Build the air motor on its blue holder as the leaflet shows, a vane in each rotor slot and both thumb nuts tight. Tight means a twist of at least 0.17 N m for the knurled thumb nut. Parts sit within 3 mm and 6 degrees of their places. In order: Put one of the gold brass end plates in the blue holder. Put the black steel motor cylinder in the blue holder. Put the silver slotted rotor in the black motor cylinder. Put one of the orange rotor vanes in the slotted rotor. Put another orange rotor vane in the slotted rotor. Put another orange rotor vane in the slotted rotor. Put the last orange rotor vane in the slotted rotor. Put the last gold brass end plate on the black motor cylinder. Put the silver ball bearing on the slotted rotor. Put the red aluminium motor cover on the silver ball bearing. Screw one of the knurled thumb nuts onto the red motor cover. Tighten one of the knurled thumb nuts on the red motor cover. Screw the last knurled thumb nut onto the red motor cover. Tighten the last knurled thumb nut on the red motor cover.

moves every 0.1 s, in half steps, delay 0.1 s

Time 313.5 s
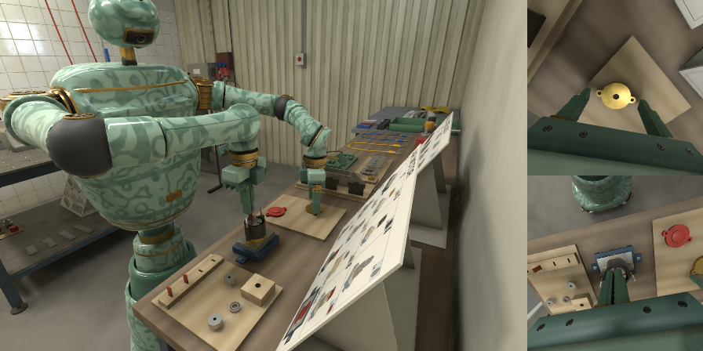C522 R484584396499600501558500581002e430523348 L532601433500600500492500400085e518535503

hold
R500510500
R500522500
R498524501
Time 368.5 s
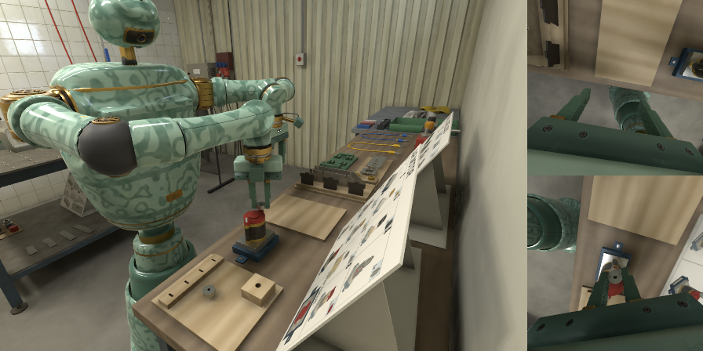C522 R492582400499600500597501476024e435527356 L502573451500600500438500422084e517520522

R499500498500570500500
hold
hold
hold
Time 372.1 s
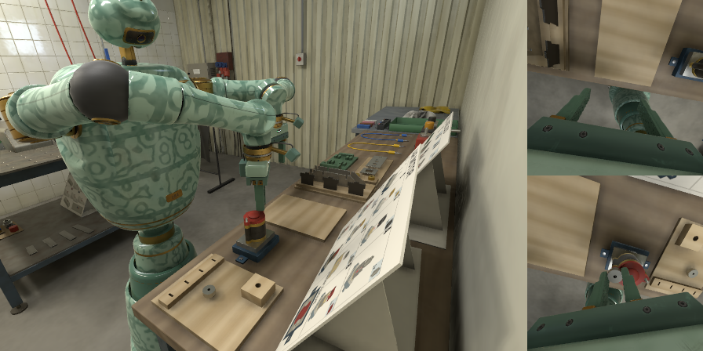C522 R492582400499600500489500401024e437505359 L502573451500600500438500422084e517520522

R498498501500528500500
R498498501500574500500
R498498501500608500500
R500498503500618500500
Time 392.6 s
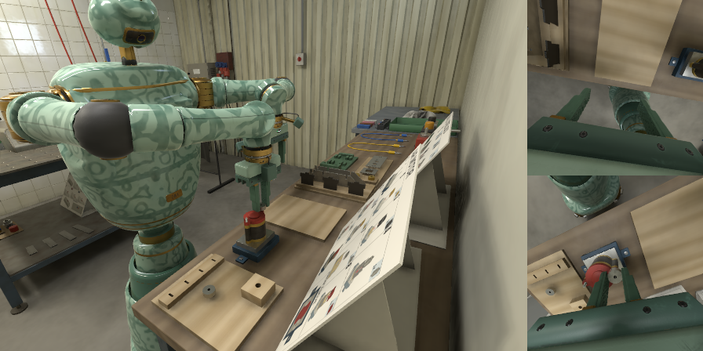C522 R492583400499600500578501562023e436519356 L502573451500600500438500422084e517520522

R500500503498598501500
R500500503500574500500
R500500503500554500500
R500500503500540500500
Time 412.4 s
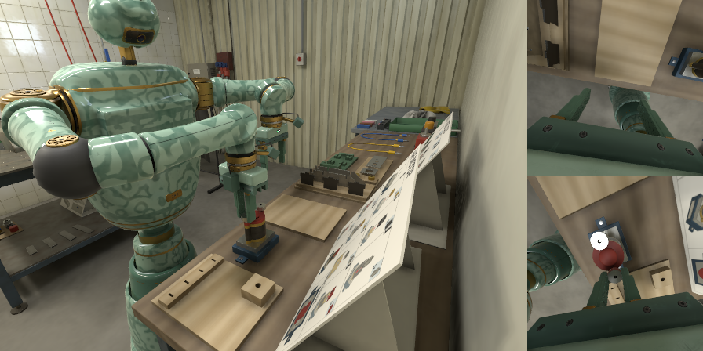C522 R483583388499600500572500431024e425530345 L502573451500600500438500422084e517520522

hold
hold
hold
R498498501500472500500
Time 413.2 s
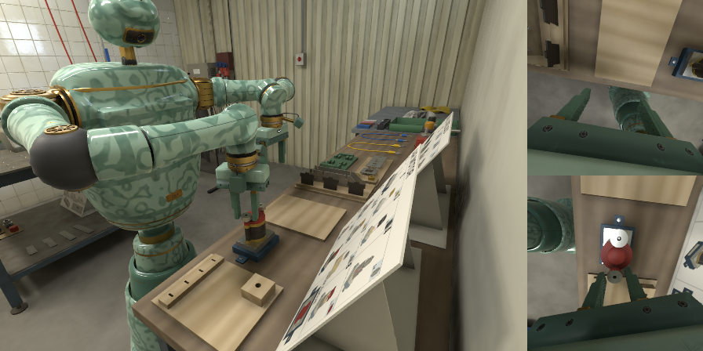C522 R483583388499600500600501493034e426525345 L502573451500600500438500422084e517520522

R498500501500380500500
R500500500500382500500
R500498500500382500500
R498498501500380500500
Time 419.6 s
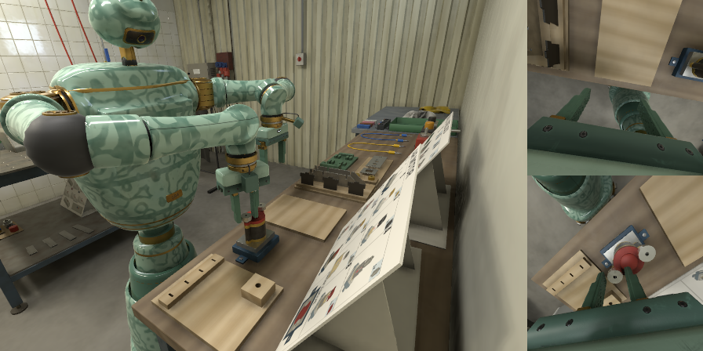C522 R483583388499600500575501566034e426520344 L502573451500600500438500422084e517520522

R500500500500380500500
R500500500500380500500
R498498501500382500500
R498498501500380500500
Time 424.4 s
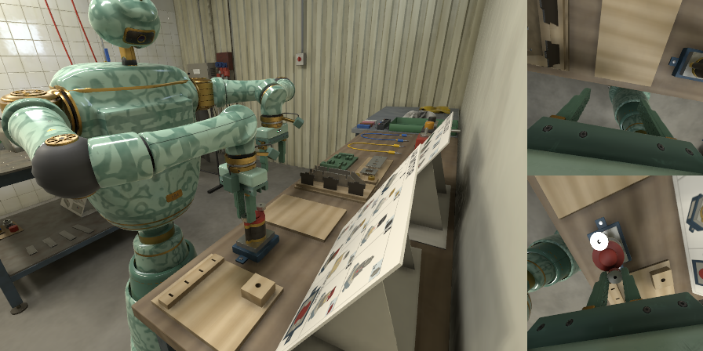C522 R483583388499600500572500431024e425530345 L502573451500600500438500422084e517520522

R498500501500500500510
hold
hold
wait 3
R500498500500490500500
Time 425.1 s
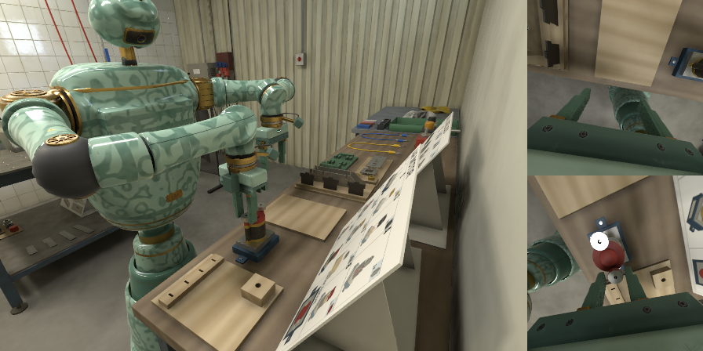C522 R483583388499600500572500431034e425530345 L502573451500600500438500422084e517520522

R500498500500450500500
R500498500500406500500
R500498500500386500500
R500498500500380500500
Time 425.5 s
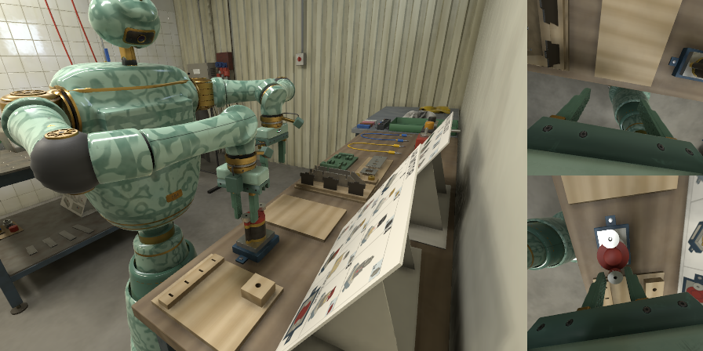C522 R483583388499600500592501461034e426527345 L502573451500600500438500422084e517520522

R498498501500380500500
R498498501500380500500
R498498501501380502500e500482500
R500500500501380502500
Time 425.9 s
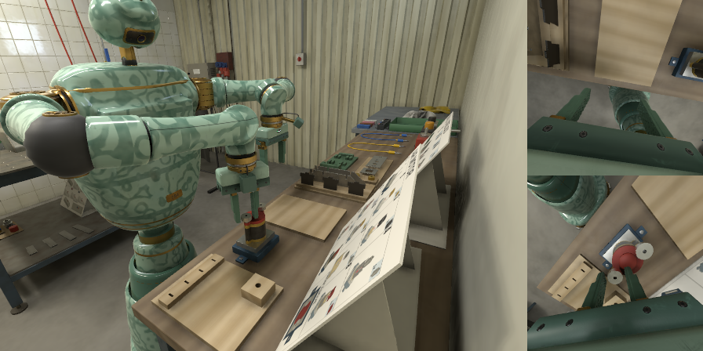C522 R483583388499600500582501557034e426520345 L502573451500600500438500422084e517520522

R500500500502380499500
R498498501502382499500
R497498500500380500500
R499500498500380500500
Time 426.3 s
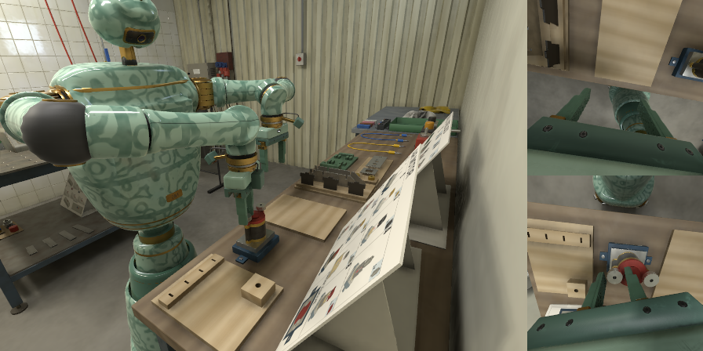C522 R483583388498600500518500598034e427516345 L502573451500600500438500422084e517520522

R500498500500382500500
R500498500502382499500
R498498501502380499500
R500498500500382500500
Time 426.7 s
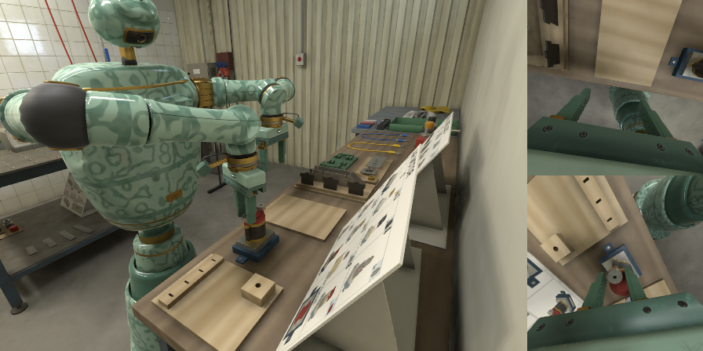C522 R483583387499600500434499575034e427511346 L502573451500600500438500422084e517520522

R500498500500380500500
R500500500500380500500
R498500501500380500500
R498500501500380500500
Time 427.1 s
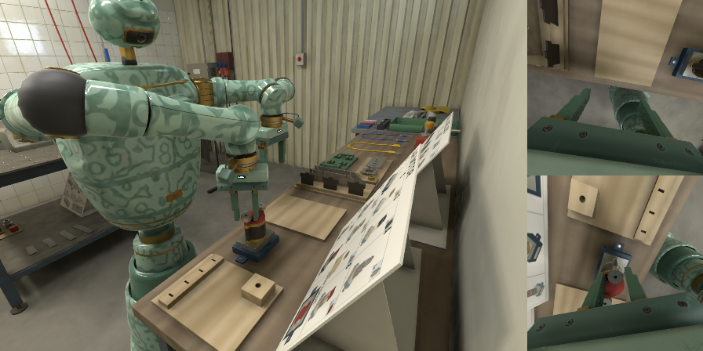C522 R483583387499600499400499496034e428507347 L502573451500600500438500422084e517520522

R498498501500382500500
R500498500500382500500
R500498500500380500500
R500500500500388500467
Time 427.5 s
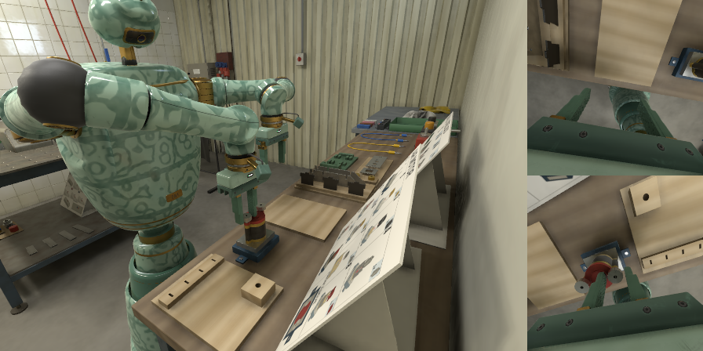C522 R483583387499600499440499420034e428504348 L502573451500600500438500422084e517520522

R498500501500430500500
R498498501500474500500
hold
R498498501500508500500
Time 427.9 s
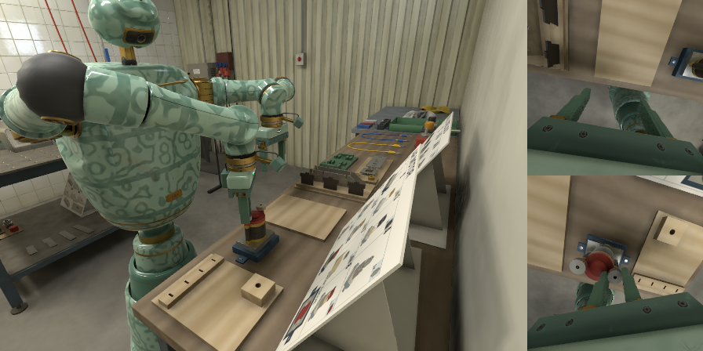C522 R483583387500600499490499400024e428503348 L502574451500600500438500422084e517520522

R498498501500550500500
R498500501500594500500
R498500501500612500500
R498500501500616500500
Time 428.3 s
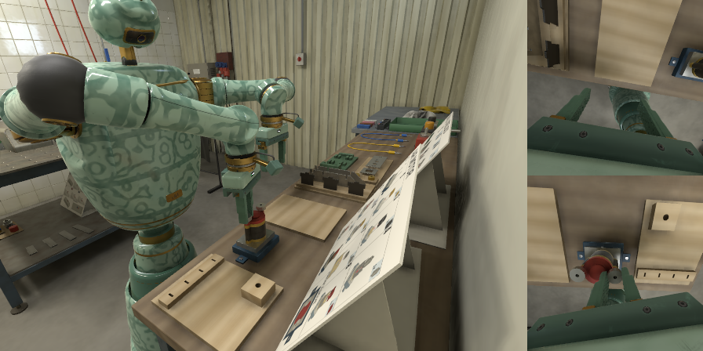C522 R483583387500600499456499410024e428504348 L502573451500600500438500422084e517520522

R498500501500616500500e498520494
R498500501500616500500
R500500503500616500500
R500500503500616500500
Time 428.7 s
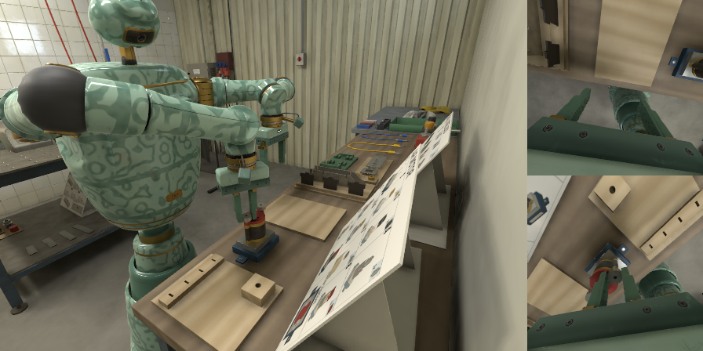C522 R483583387499600499403499475024e428507347 L502573451500600500438500422084e517520522

R500500503500616500500
R500500503500618500500
R500500503502618499500
R500500503502616499500
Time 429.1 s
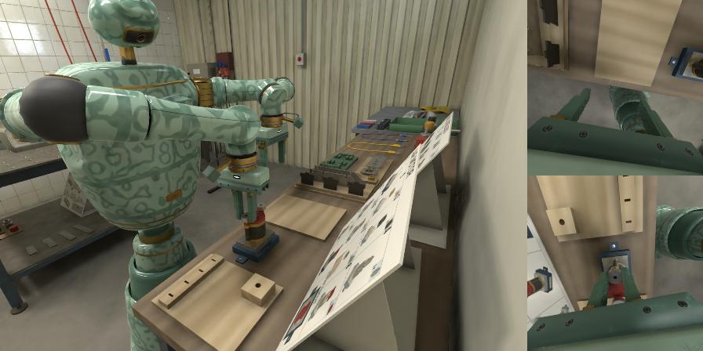C522 R483583387498600499419499559024e428510346 L502573451500600500438500422084e517520522

R500500503500616500500
R500500503500616500500
R500500503500616500500
R500500503500616500500
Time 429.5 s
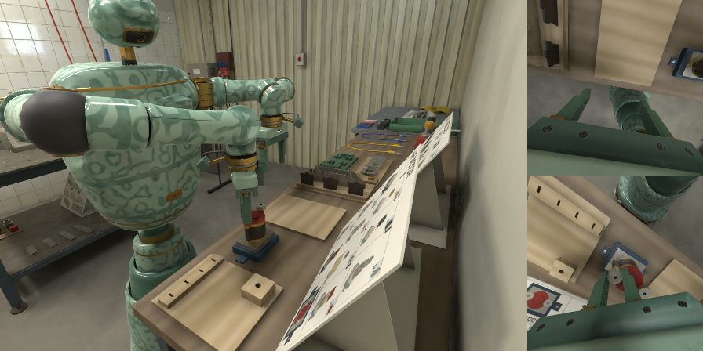C522 R483583387498600500493500600024e427514345 L502573451500600500438500422084e517520522

R500500503500616500500
R500500503500616500500
R500500503500616500500
R500500503500614500500e496532498
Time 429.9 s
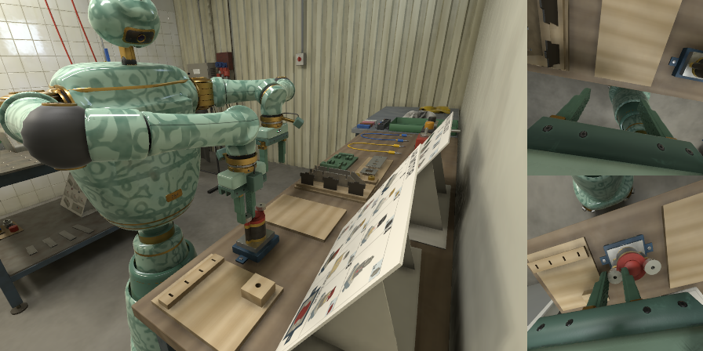C522 R483583387499600500571501570024e426519345 L502573451500600500438500422084e517520522

R500500503500594500500
R500500503500572500500
R498500501500552500500
R498500501500538500500
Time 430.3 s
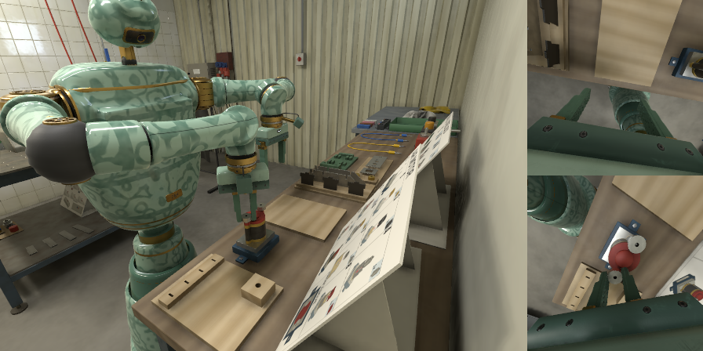C522 R483583388499600500600501508024e426524344 L502573451500600500438500422084e517520522

R498500501500526500500
R498500501500518500500
R498500501500512500500
R498500501500508500500
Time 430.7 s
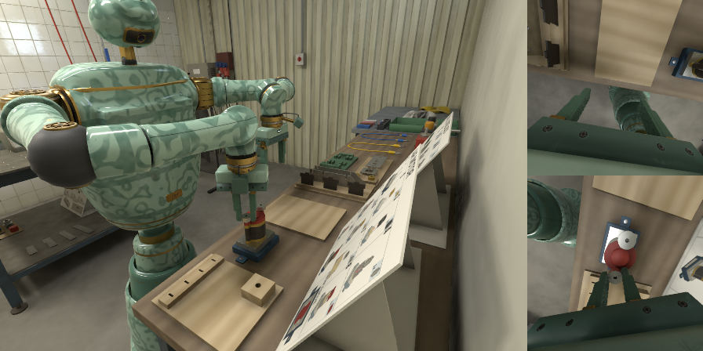C522 R483583388499600500599501487023e426525344 L502573451500600500438500422084e517520522

hold
hold
R498500501500502500510
hold
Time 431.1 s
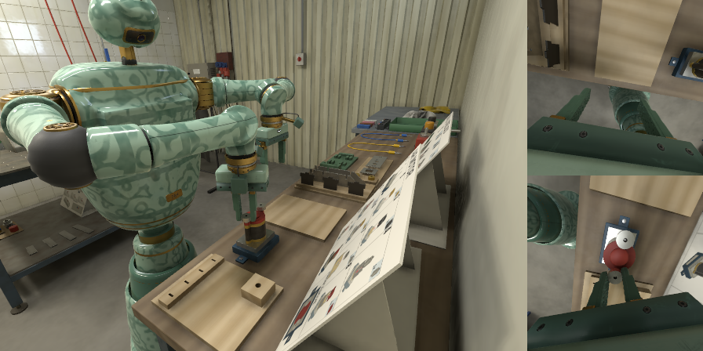C522 R483583388499600500599501484023e426525344 L502573451500600500438500422084e517520522

hold
R500498500
hold
hold
R498482501
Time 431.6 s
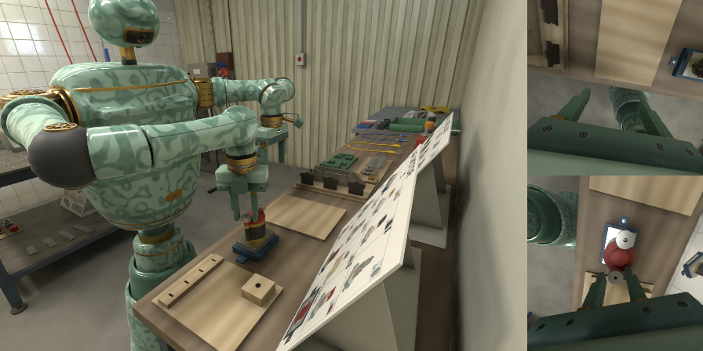C522 R483583388499600500599501483033e426526345 L502573451500600500438500422084e517520522

R496462498
R480444485
R462438471
R444448456
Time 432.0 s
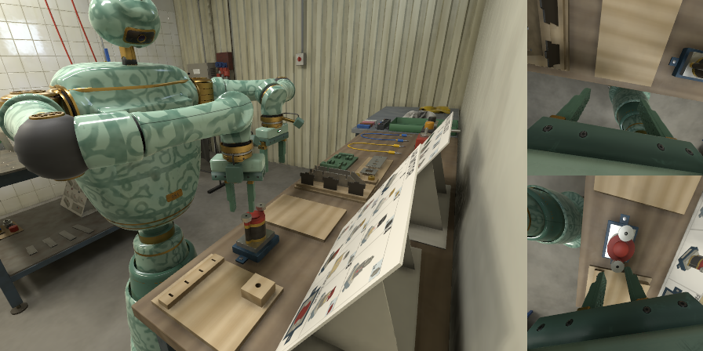C522 R480575386499600500598501483033e424521343 L502574451500600500438500422084e517520522

R433464447
R433482447502498499500
R441496456
R459508470
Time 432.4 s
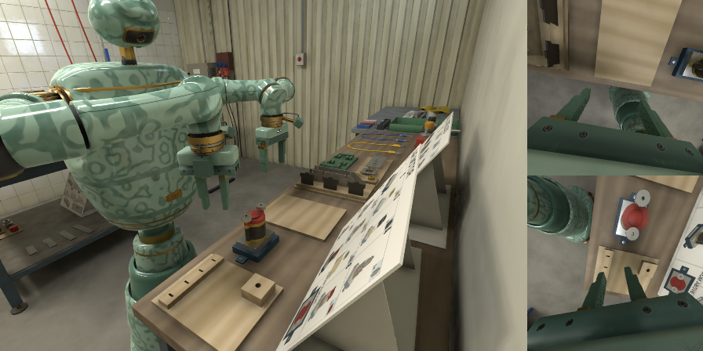C522 R466568374501600501599499483033e407517331 L502573451500600500438500422084e517520522

R476514483
R490512493
R496504498
hold
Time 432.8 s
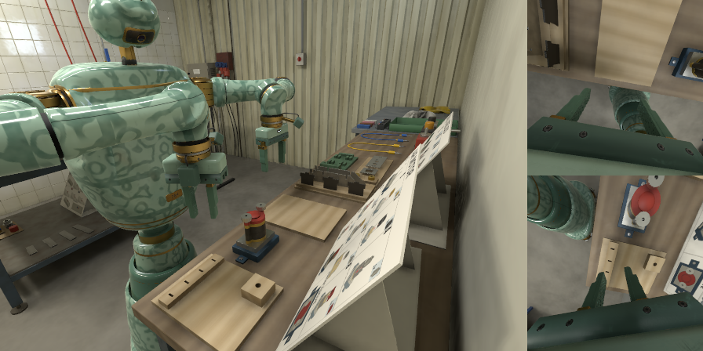C522 R463571372500600501599500484033e404518329 L502573451500600500438500422084e517520522

hold
hold
hold
hold
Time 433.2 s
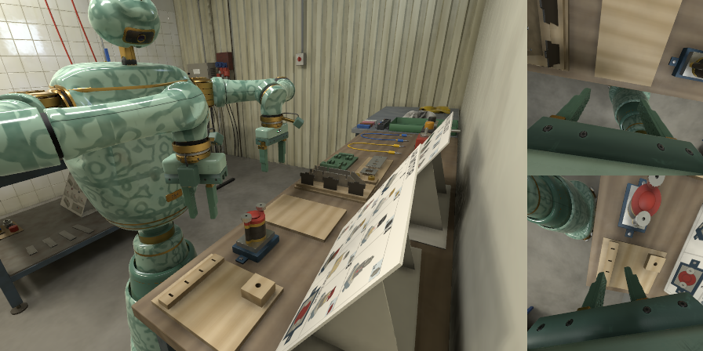C522 R462570372500600501599500483033e404518329 L502573451500600500438500422084e517520522

hold
hold
hold
hold
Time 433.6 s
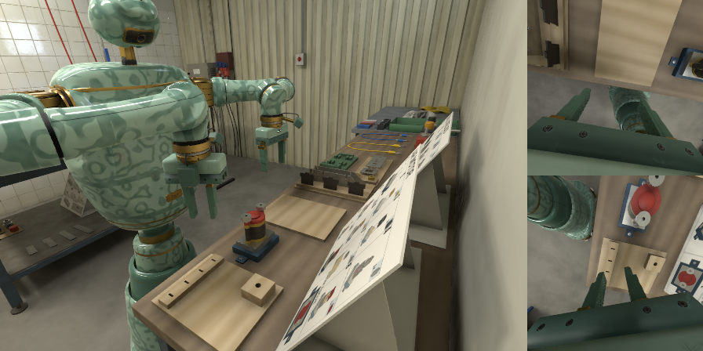C522 R462570372500600501599500483033e404518329 L502573451500600500438500422084e517520522

done
